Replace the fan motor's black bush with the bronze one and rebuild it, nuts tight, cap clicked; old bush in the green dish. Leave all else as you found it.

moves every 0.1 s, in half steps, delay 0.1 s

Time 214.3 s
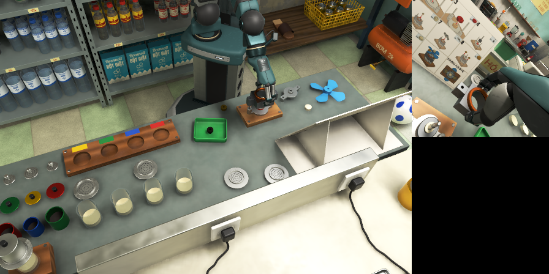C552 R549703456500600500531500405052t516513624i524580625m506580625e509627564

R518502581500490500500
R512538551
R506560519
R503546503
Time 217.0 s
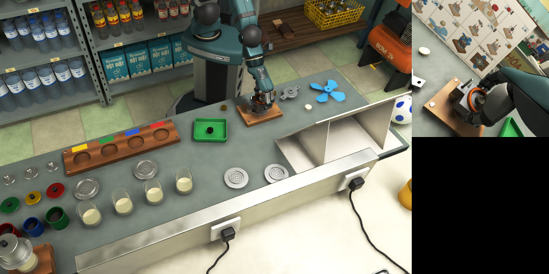C552 R552728472499600500538501408055t515511624i524581625m507581625e510627565

hold
R500492500t500492500i500507500m500507500
R500478500t500493500i500506500m500506500
R500458500t500496500
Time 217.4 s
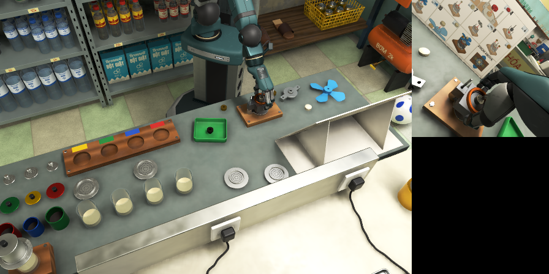C552 R552727472499600501538501408067t515505625i524588625m507587625e510627566

R500440500
R516442513500496500500t500501500
R543460530500488500500
R564484545500482500500
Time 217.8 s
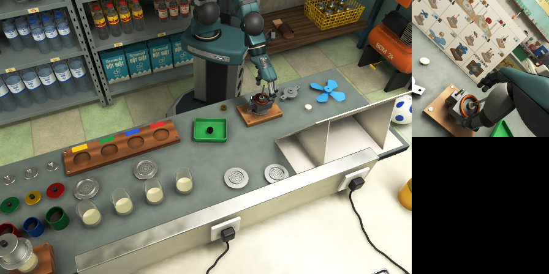C552 R554716474499600500541500409071t515504624i524590625m507590625e508626571

R574508554500480500500
R577524555499480498500
R579532554501480497500
R577540555502480499500
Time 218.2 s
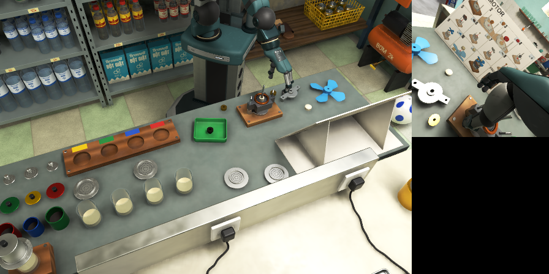C552 R569718484499600499554500416071t515504624i524590625m507590625e509625574

R574546554502480499500
R565548547501484497500
R548550537501488497500
R529540523
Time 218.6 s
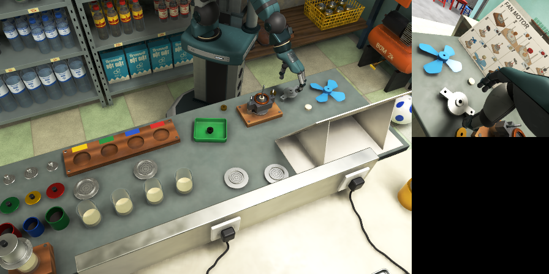C552 R583728494499600500564501423071t515504624i524590625m507590625e514626571

R515522511
hold
R501502502
hold
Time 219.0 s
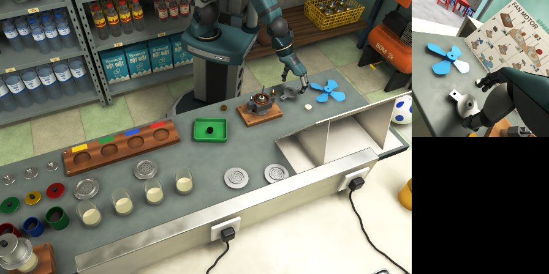C552 R586732496500600500565500424071t515504624i524590625m507590625e517627569

hold
hold
R500522500498498501500
R500544500
R500546500
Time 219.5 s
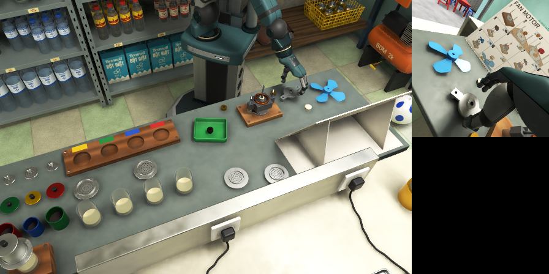C552 R586735496500600500566500425071t515504624i524590625m507590625e518628568

R500534500
R500518500
hold
hold
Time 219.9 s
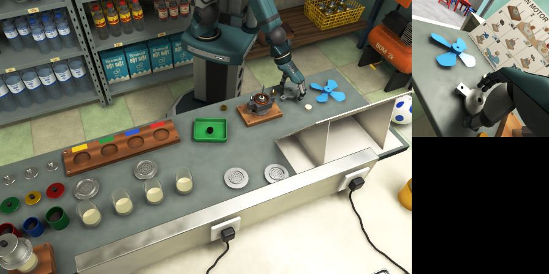C552 R586742496500600500566500425071t515504624i524590625m507590625e521629564

Rt500505500i500494500m500495500
R500500500
Ri500494500m500495500
Rt500504500i500494500m500495500
Rt500504500i500495500m500495500
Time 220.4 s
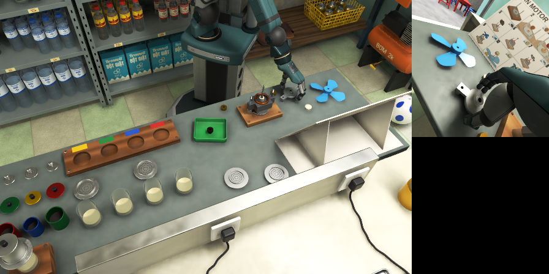C552 R586742496500600500566500425061t516508625i524584625m507585625e521629564

Rt500504500i500495500m500495500
Rt500504500i500495500m500495500
Rt500499500i499500500m500495500
Rt500504500i499499500m500499500
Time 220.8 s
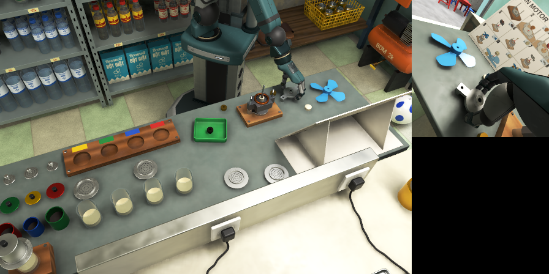C552 R586742496500600500566500425053t516511625i524578625m507579626e521629564

Rt500510499i499497500m500497499
Rt500516498i500494499m500496498
Rt500514498m500495498
Rt501514498i499492499m500492498
Rt501513499
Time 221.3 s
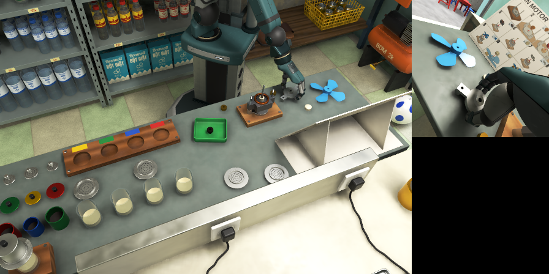C552 R586742496500600500566500425051t515513624i524579625m507580625e521629564

hold
hold
R498492501
R498480501
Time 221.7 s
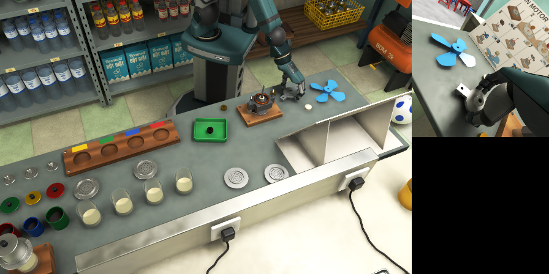C552 R586742496500600500566500425051t515512624i524578625m507579625e521629564

R497454499500502500500
R494428496
R485408489500504500500
R473398481500508500500
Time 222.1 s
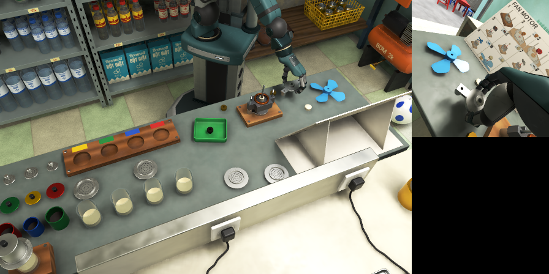C552 R585730495500600500565500424051t515512624i524577625m507578625e517627569

R460400471500512500500
R448408463500514500500
R433424454501518502500
R423438443501522502500t502515498m499493499
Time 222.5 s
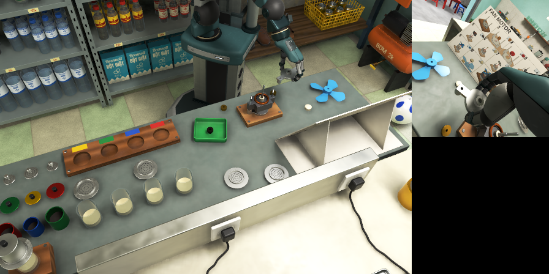C552 R576710489500600500558500418051t515512624i524577625m507578625e509625577

R413458436500524500500
R411478435500524500500
R421506444500522500500
R436526455500516500500
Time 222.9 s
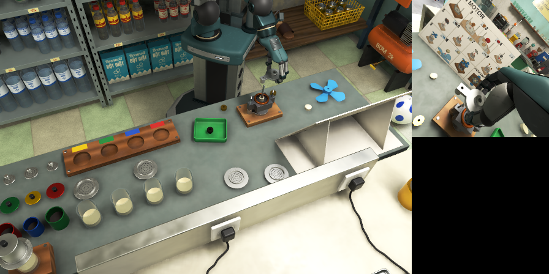C552 R559702477501600500543500410051t516513624i523578625m506578625e506624578

R461526473499508503500
R483514490
hold
R497502499
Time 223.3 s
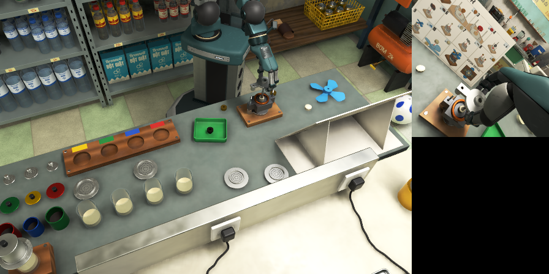C552 R553706473500600500538500407051t516513624i523578625m506578625e507625575

hold
hold
R497504499499502498500
R499510498
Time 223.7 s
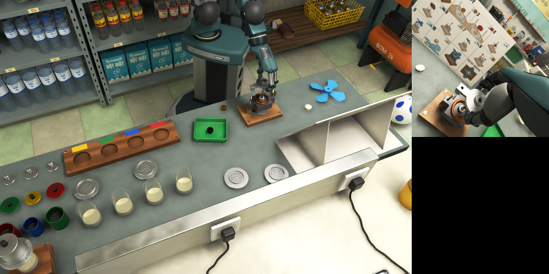C552 R552707472500600500538500407051t516513624i523578625m506578625e507625575

R499514498t500514499m501493499
R500516500
R500522500
R500526500
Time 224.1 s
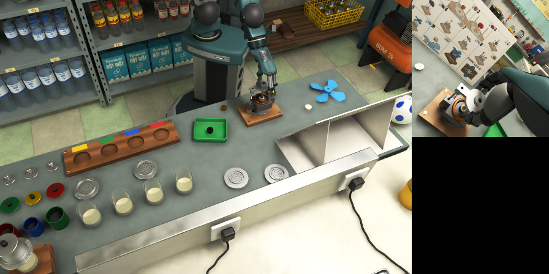C552 R552710472500600500537500407051t515512625i524578625m507578625e507625574

R500526500
R498524501
R498522501
R500522500
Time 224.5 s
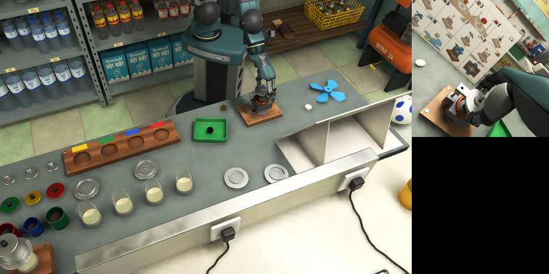C552 R552715472500600500537499407051t515512625i524578625m507579626e508625572

R500526500
R500530500
R500526500500498500500
R500520500498498501500t499515498i499491499m500494499
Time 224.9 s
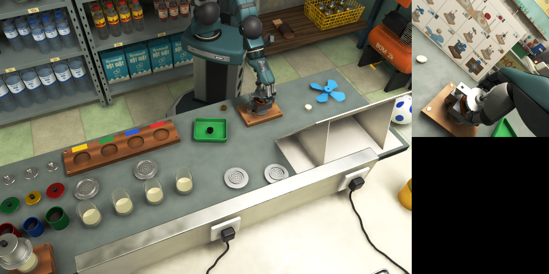C552 R552721472500600500537500407044t517516625i523576625m507574625e509626570

R500508500498498501500t499512498i500492499m499495499
Rt499511498i500493499
Ri500493499m500496499
Ri499493499
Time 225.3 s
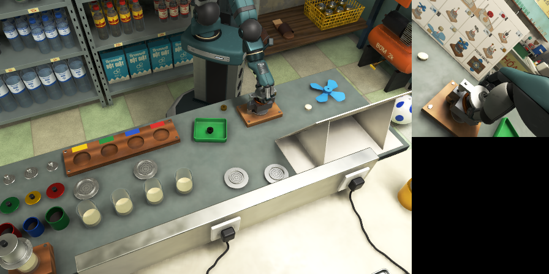C552 R552723472500600499538499408034t517521624i524572625m506568624e509626569

R500500500t498509499
Ri499492499m500499500
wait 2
Rt498508499i499493499
Rt499503500i500497500
Rt500499500i500501500m500501500
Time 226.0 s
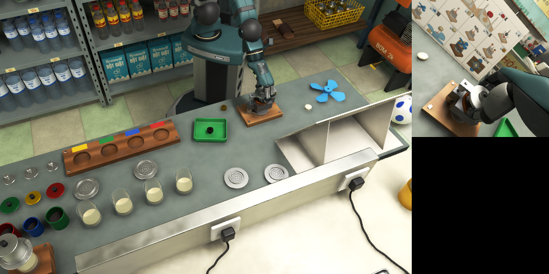C552 R552723472500600499538499408034t517521624i524572625m506567623e509626569

Rt500497500i500503500m500503500
Rt500496500i500505500m500505500
Rt499486500i500515500m500517501
Rt498482500i500516500m500520502
Rt498483499i500510500m500520501
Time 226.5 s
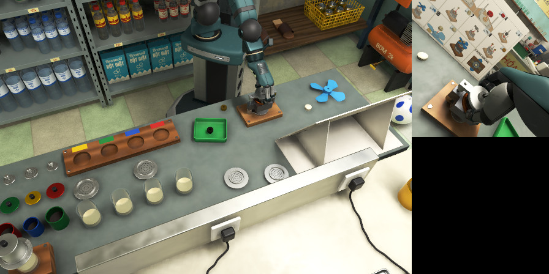C552 R552723472500600499538499408047t517514624i524580625m506574624e509626569

Rt499495500m500510500
Rt500502500m500502500
Rm500498500
hold
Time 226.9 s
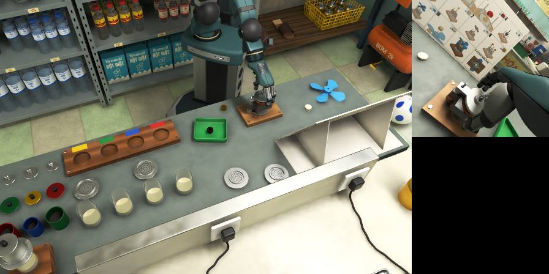C552 R552723472500600499538499408074t515502624i524590625m506592625e509626569

Rm500498500
Rt500501500
hold
R500498500
R500484500
R502462499
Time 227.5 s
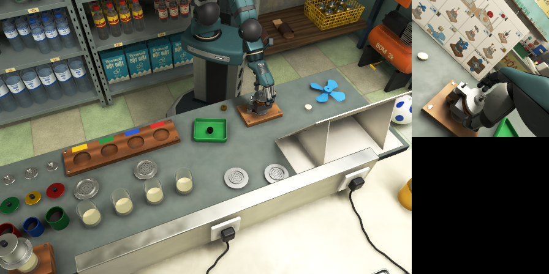C552 R552723472500600499538499408070t515504624i524590625m506589625e509626569

R502440499502500499500
R500426500
R499432498
R500450500
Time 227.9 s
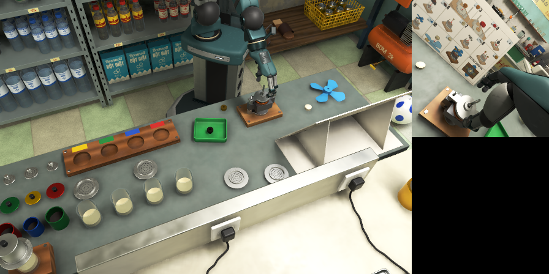C552 R552709472500600499538500407070t515504624i524590625m506589625e507625573

R500474500502502499500
hold
R499498498500500500500
hold
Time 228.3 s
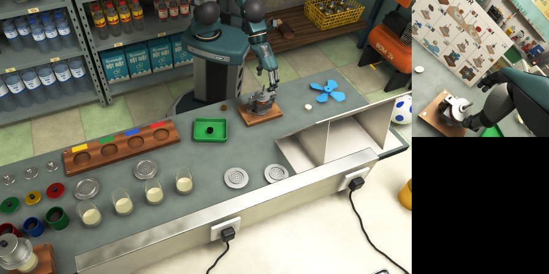C552 R552705472500600500537500407070t515504624i524590625m506589625e506625575

hold
Rt500499500i499501500m500497500
Rt500495501i497507501m499480493
Rt500489500i494512500m499463476
Rt500486499i493513498m500462461
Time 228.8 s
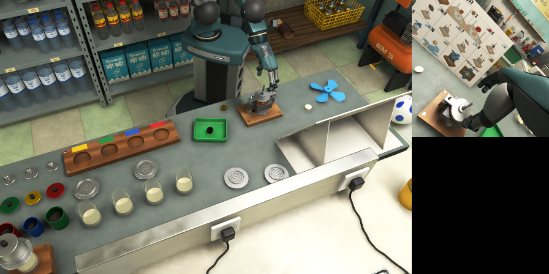C552 R552704472500600500537500407070t515502624i523592626m506582624e506625575

Rt500489498m500477459
Rm501491478
Rm501498489
Ri499501500m500499496
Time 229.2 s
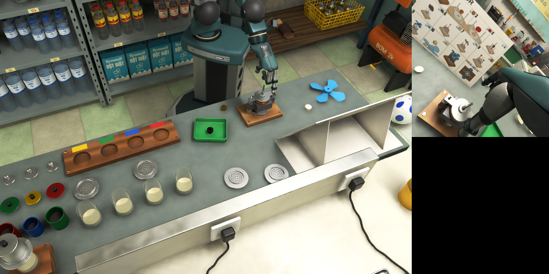C552 R552704472500600500537500407071t515488623i516605624m506544579e506625575

hold
hold
R498492501m500500499
R502488506500498500500t500511501i500495501
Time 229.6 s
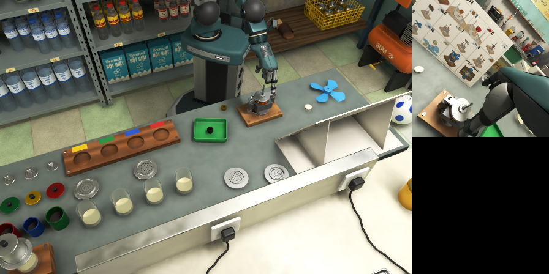C552 R552704472500600500537500407071t515488623i515605624m506543575e506625575

R514498524500494500500t500517501i500487501
R528516542500490500500t500515501i500488501
R535538555500486500500t500513500i500492499
R540556559500486500500t500513500i500491499
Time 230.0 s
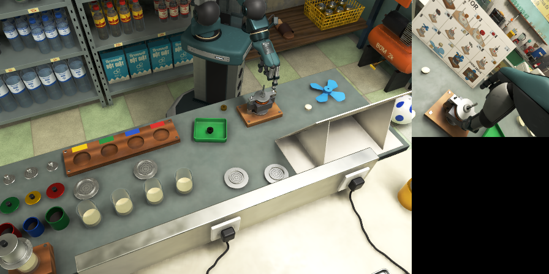C552 R555705477500600500541500409050t515503624i515592626m506543574e506624578

R540564559500486500500t500513500i500490500
R540568559500486500500t500512500i500488500
R538572556500486500500t500508500i500488500
R536574550502488499500t500503500i500495500
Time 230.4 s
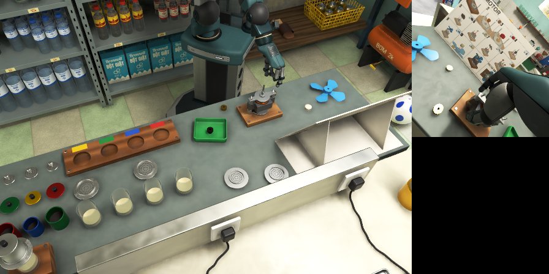C552 R563718489500600499551500414030t515517624i515580626m506543574e506624580

R527568539502490499500t501520495i502479495m500500498
R518558527500492500500t500503499i500494499m500501500
R511534515t502520495i503478494m500500498
R507514506t500491502i499508502m500500501
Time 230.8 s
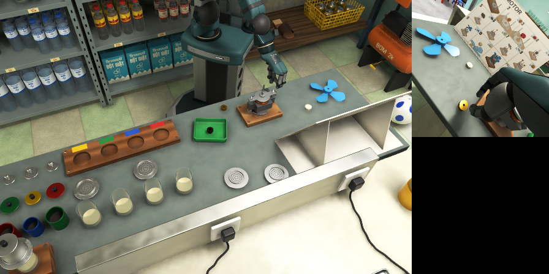C552 R568732497499600500557500418007t516531622i516563623m506543573e509625576

hold
hold
Rt499495501
hold
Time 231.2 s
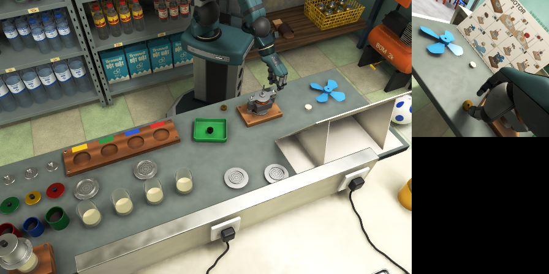C552 R569734498500600500558500418018t516524624i516570625m506543574e510625575

hold
hold
R498524501
R498544501
R500546500
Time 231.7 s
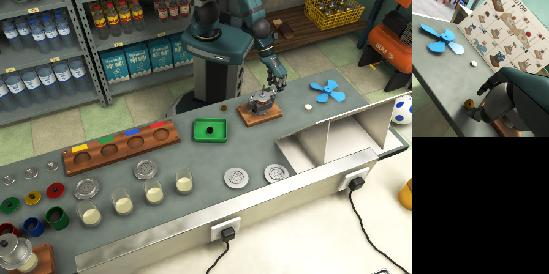C552 R569737498500600500558500418020t515522624i516571625m506543574e511625574

R500534500
R500520500
hold
hold
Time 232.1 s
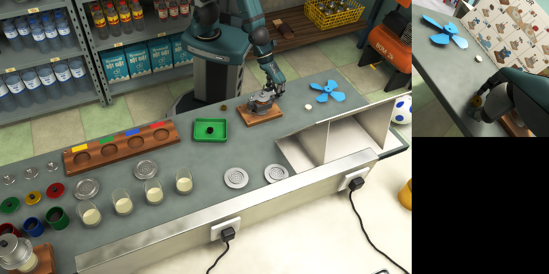C552 R569744498500600500558500418020t515522624i516571625m506543574e514627569

Rt500506500i499496500
hold
Rt500505500i500496500
Rt500505500i500495500
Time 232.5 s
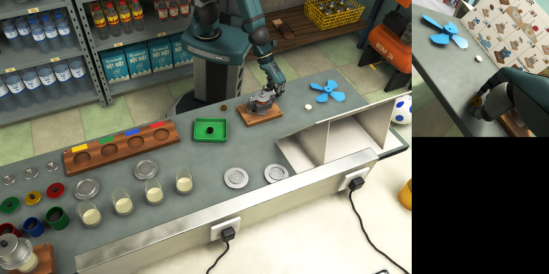C552 R569744498500600500558500418014t515527624i515568625m506543574e514627569

Rt500504500
Rt500504500i500495500
Rt500503499i500497499
Rt500506498i501494498m500500497
hold
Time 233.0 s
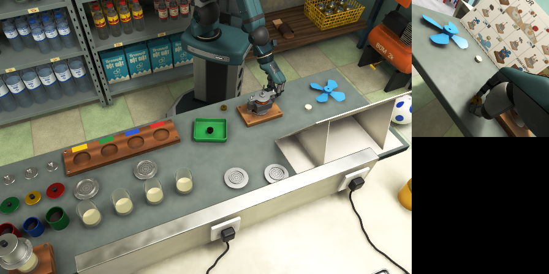C552 R569743498500600500558500418010t515529625i515565626m506543574e514627569

Rt501508498i501493498m500500497
Rm500500497
Rm500500497
Ri501494499m500500497
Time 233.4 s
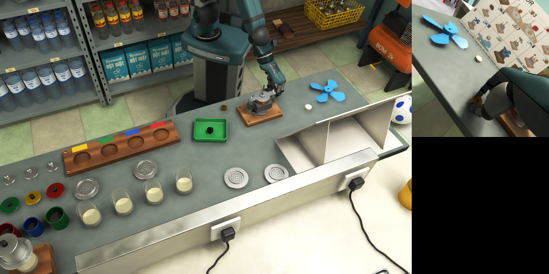C552 R569744498500600500558500418009t515530624i515564625m506544570e514627569

hold
R498492501m500500497
R498480501
R498456496500502500500
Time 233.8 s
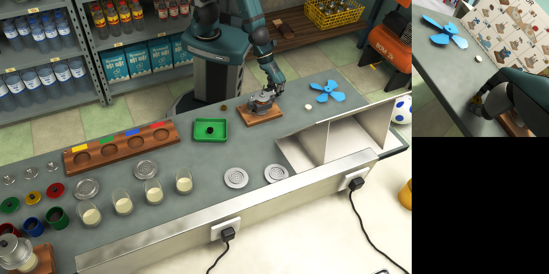C552 R569743498500600500558500418009t515530624i515565625m506544567e514627569

R497432488500504500500
R491414473500506500500
R487408458500508500500
R482412440500512500500
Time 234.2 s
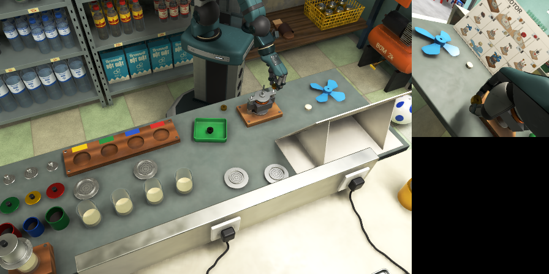C552 R568730495500600500556500417009t515530624i515565625m506544565e509625576

R477422429500514500500
R477448429500512500500
R479474437500510500500
R486494460500506500500
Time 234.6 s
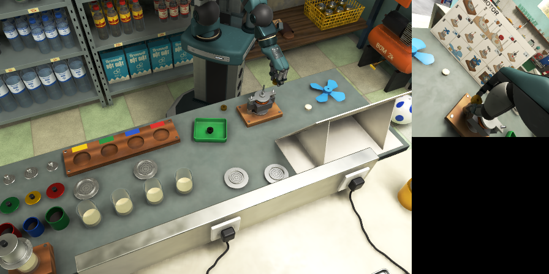C552 R564714481500600500548500412009t515530624i515565625m506544565e508625575

R491502484
hold
hold
R498502501500500500500
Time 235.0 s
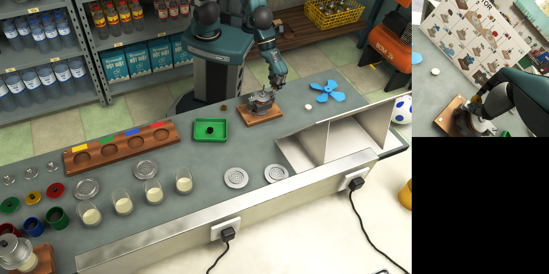C552 R562713476500600500545500411009t515530624i515565625m506544565e509625572

hold
R500500500
hold
R500502500498498501500
R501506502496498500500
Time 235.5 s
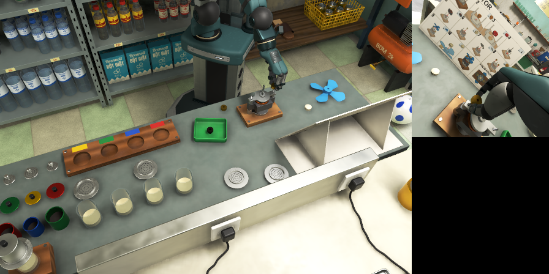C552 R562714476500600500545500411009t515530624i515565625m506544565e509625572

R501510502496498500500
R500512500
R500516500
R500518500
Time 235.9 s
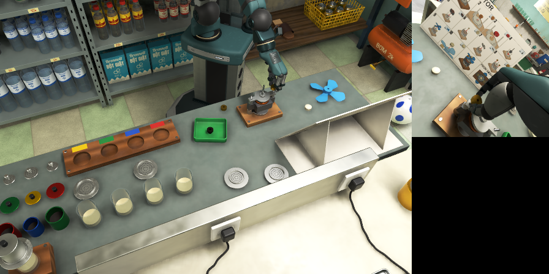C552 R562715476500600498547498412009t515530624i515565625m506544565e509625572

R498514501
R500506500
hold
hold
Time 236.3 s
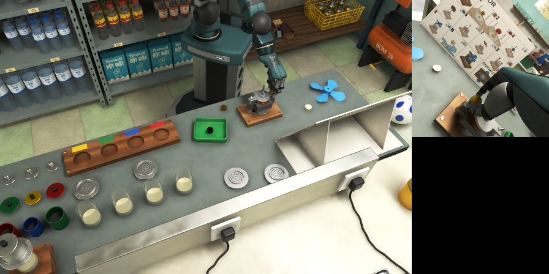C552 R562718476500600498547498412009t515530624i515565625m506544565e510626571

Rt501505499i501494499m500501499
Rt500502500i500498500m500501500
Rt500499500i500501500m500500501
Rt500497500i500503500m500499501
Rt500497500i500504500
hold
Rt500498500i500501500m500500503
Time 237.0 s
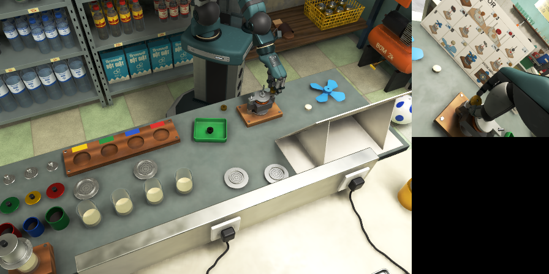C552 R562718476500600498547498412014t515527625i516569626m506543566e510626571

Rm500500505
Rm500500506
Rt500499500m500500505
Rm500500502
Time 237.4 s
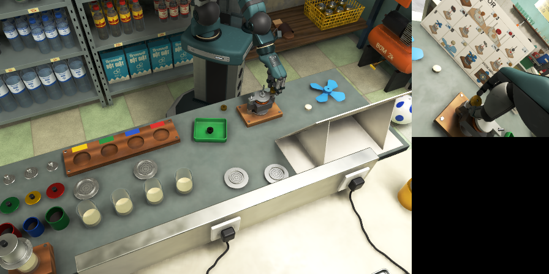C552 R562718476500600498547498412016t515526625i516569626m506543571e510626571

Rm500500502
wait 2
R516504517503496501500
R526506531504494500500
R501504517502500499500
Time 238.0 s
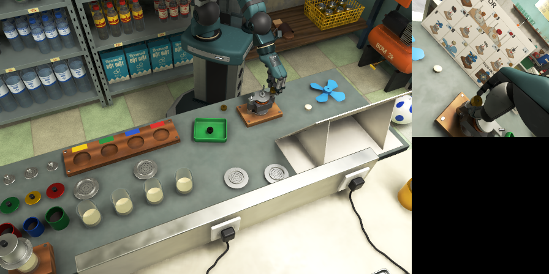C552 R564719478500600499548499412016t515525625i516569626m506543574e510626571

R469500498502508499500
R449500493502512499500
R445502492500512500500i499496499
R476500467i499490498
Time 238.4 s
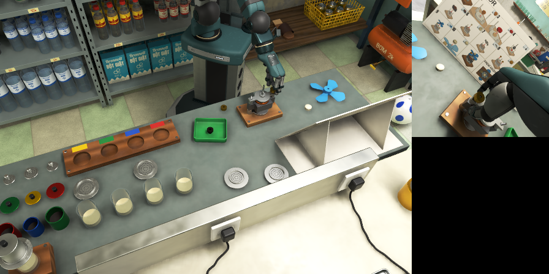C552 R560719479500600500544500410020t515525625i516577627m506543574e509625573

R517500441i500490498
R538504461503496501500i500498500
R541500505500492500500
R547496520497488499500i500502501
